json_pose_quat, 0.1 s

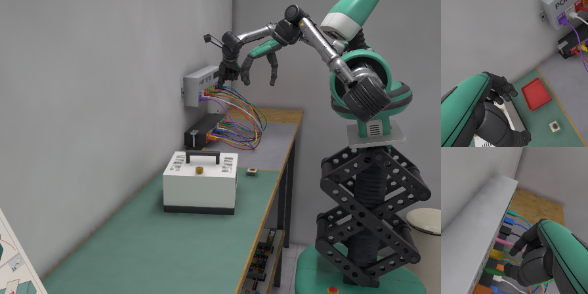R 583 -48 225, 32 -4 -95, -10 -100 1, 5, tips 15 32 125, 16 61 126, 7 44 74, -10 40 66, -21 39 60. L 373 332 308, 0 0 -100, -100 0 0, 61, tips 15 -9 125, 21 -85 126, 4 -85 125, -12 -86 122, -27 -87 110. Base. Camera 184 1730 538, 21 -93 -30, -98 -22 1
{"right": {"position": [0.583, -0.048, 0.225], "rotation": [0.012, 0.985, -0.048, 0.164], "gripper": 0.005, "thumb": [0.015, 0.032, 0.125], "index": [0.016, 0.061, 0.126], "middle": [0.007, 0.044, 0.074], "ring": [-0.010, 0.040, 0.066], "little": [-0.021, 0.039, 0.060]}, "left": {"position": [0.373, 0.332, 0.308], "rotation": [0.000, -0.707, 0.707, 0.000], "gripper": 0.061, "thumb": [0.015, -0.009, 0.125], "index": [0.021, -0.085, 0.126], "middle": [0.004, -0.085, 0.125], "ring": [-0.012, -0.086, 0.122], "little": [-0.027, -0.087, 0.110]}, "base": [0.000, 0.000, 0.000]}

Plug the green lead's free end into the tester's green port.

{"right": {"position": [0.584, -0.031, 0.225], "rotation": [0.011, 0.986, -0.039, 0.164], "thumb": [0.015, 0.032, 0.124], "index": [0.015, 0.061, 0.126], "ring": [-0.010, 0.040, 0.065]}, "left": {"index": [0.021, -0.084, 0.126], "middle": [0.004, -0.084, 0.125], "little": [-0.027, -0.087, 0.109]}}
